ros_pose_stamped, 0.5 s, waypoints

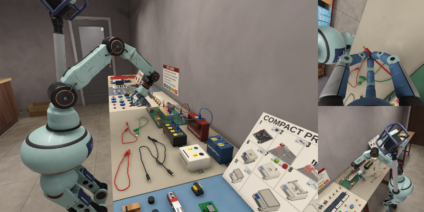R 364 254 116, -59 7 -81, 81 -6 -59, 6, tips 0 -14 147, 9 4 146, -8 3 145. Base. Camera 235 -915 499, 25 91 -33, 96 -27 -1
pose: {position: {x: 0.3639, y: 0.2540, z: 0.1163}, orientation: {x: -0.699, y: -0.644, z: 0.202, w: 0.236}}
gripper: {position: 0.0057}
thumb: {thumb_x: 0.0000, thumb_y: -0.0140, thumb_z: 0.1468}
index: {index_x: 0.0090, index_y: 0.0039, index_z: 0.1457}
middle: {middle_x: -0.0080, middle_y: 0.0032, middle_z: 0.1452}
base: {forward: 0.0000, left: 0.0000, turn_left: 0.000}

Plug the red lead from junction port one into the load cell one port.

pose: {position: {x: 0.4119, y: 0.3330, z: 0.1715}, orientation: {x: -0.700, y: -0.700, z: 0.110, w: 0.092}}
gripper: {position: 0.0000}
thumb: {thumb_x: 0.0000, thumb_y: -0.0133, thumb_z: 0.1466}
index: {index_x: 0.0006, index_y: 0.0018, index_z: 0.1419}
middle: {middle_x: -0.0001, middle_y: 0.0018, middle_z: 0.1418}
base: {forward: 0.0000, left: 0.0002, turn_left: 0.000}
